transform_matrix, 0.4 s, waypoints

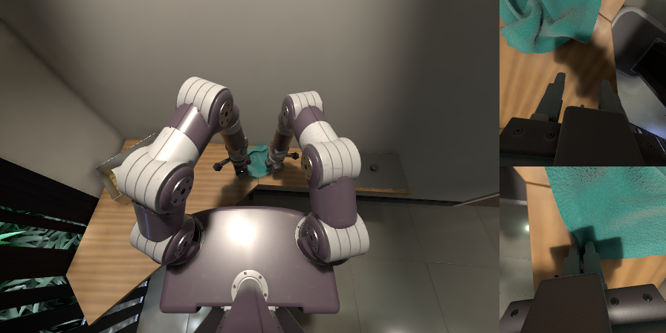R 414 -117 816, 1 0 -100, 96 29 1, 9. L 359 45 913, 0 0 -100, -95 -30 0, 48. Base. Head 0 63. Camera 6 0 1662, 45 0 -89, 0 -100 0
right matrix: -0.294 0.956 0.010 0.414 0.956 0.294 0.004 -0.117 0.001 0.011 -1.000 0.816; gripper: 0.009
left matrix: 0.297 -0.955 0.002 0.359 -0.955 -0.297 -0.001 0.045 0.002 -0.002 -1.000 0.913; gripper: 0.048
base: 0.000 0.000 0.000
head: 0.003 1.098

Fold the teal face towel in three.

right matrix: -0.295 0.955 0.011 0.414 0.956 0.295 0.004 -0.117 0.000 0.012 -1.000 0.816; gripper: 0.002
left matrix: 0.297 -0.955 0.002 0.358 -0.955 -0.297 -0.001 0.044 0.002 -0.002 -1.000 0.913
base: 0.000 0.000 -0.001
